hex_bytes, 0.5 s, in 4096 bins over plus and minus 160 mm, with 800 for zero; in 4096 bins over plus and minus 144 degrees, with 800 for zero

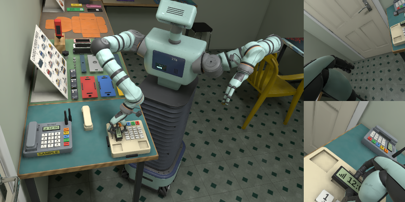R -59 889 870, 17 97 -18, -96 11 -26, 14, tips 15 20 91, 14 56 92, 5 38 53. L 401 620 877, 0 100 0, 56 0 83, 81, tips 13 10 103, 18 -89 104, 3 -90 105. Base. Camera 933, 7 61 79, 99 -11 0

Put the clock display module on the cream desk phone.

7DE8118628007FD7F7FFF800800800800800800800800800800800800800800800000800800800800800800800800800800800800
